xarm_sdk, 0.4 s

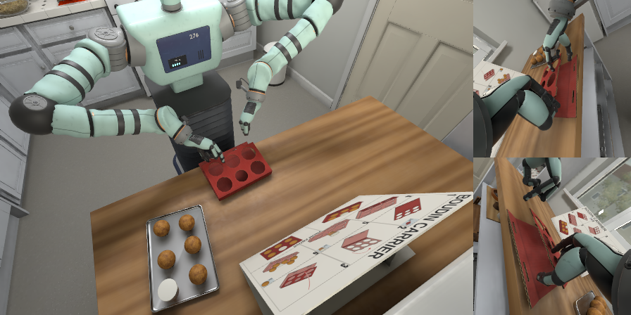R 441 -81 47, 28 14 -95, 73 61 31, 30, tips 13 13 104, 12 76 106, 5 37 63. L 415 64 75, 4 -5 -100, -62 78 -7, 0, tips 18 -37 67, 15 -40 105, 6 -36 62. Base. Camera 890 -211 629, -56 27 -78, 49 87 -5
right.set_servo_cartesian([441.0, -81.5, 47.5, 161.9, 4.0, 128.9])
right.set_gripper_position(318)
right.move_thumb(12.8, 13.4, 104.4)
right.move_index(12.3, 75.9, 105.8)
right.move_middle(5.1, 36.5, 62.7)
left.set_servo_cartesian([415.3, 63.7, 74.7, -176.2, -0.1, -141.5])
left.set_gripper_position(0)
left.move_thumb(17.7, -37.2, 67.4)
left.move_index(14.5, -40.1, 104.6)
left.move_middle(5.6, -36.3, 62.1)
base.move(0.0, 0.0, 0.0)

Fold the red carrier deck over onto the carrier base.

right.set_servo_cartesian([444.7, -86.8, 48.4, 170.0, -3.7, 139.4])
right.move_thumb(12.2, 13.2, 104.5)
right.move_index(12.4, 74.5, 106.0)
right.move_middle(5.1, 36.4, 62.3)
left.set_servo_cartesian([432.4, 26.1, 78.6, -176.0, -0.2, -141.2])
left.move_thumb(17.9, -37.4, 67.5)
left.move_index(14.0, -40.5, 104.8)
left.move_middle(5.2, -36.4, 62.7)
base.move(0.0, 0.1, 0.0)
